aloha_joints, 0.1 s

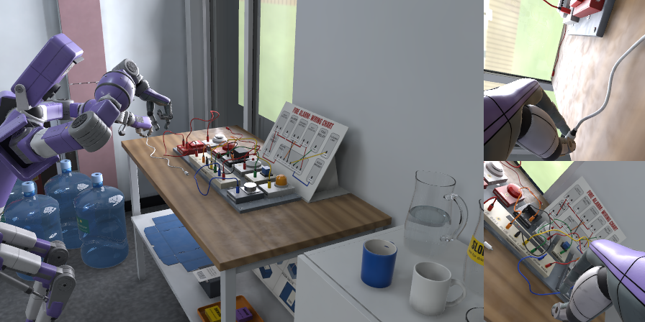R joints 157 59 -85 109 79 -99 40, 521 -277 1067, 0 -25 -97, 100 1 0, 6, tips 15 32 125, 16 62 125, 7 43 74, -10 40 66. L joints 109 57 -77 112 23 -82 34, 621 313 850, 24 61 -75, -97 19 -15, 0, tips 15 -37 124, 16 -59 126, 7 -44 66, -10 -42 59. Torso joints 267. Base. Camera 43 -1821 1552, 43 83 -36, 89 -46 1
[1.900, 0.998, -1.336, 1.952, 0.396, -1.428, 0.595, 0.00, 0.015, -0.037, 0.124, 0.016, -0.059, 0.126, 0.007, -0.044, 0.066, -0.010, -0.042, 0.059, 2.736, 1.027, -1.477, 1.900, 1.377, -1.728, 0.692, 0.07, 0.015, 0.032, 0.125, 0.016, 0.062, 0.125, 0.007, 0.043, 0.074, -0.010, 0.040, 0.066, 0.267, 0.000, 0.000, 0.000]

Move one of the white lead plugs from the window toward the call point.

[1.911, 0.932, -1.344, 1.878, 0.424, -1.521, 0.582, 0.00, 0.016, -0.042, 0.123, 0.016, -0.054, 0.124, 0.007, -0.044, 0.065, -0.010, -0.042, 0.059, 2.735, 1.028, -1.477, 1.900, 1.377, -1.728, 0.691, 0.07, 0.015, 0.032, 0.125, 0.016, 0.062, 0.125, 0.007, 0.043, 0.074, -0.010, 0.040, 0.065, 0.267, 0.000, 0.000, 0.000]
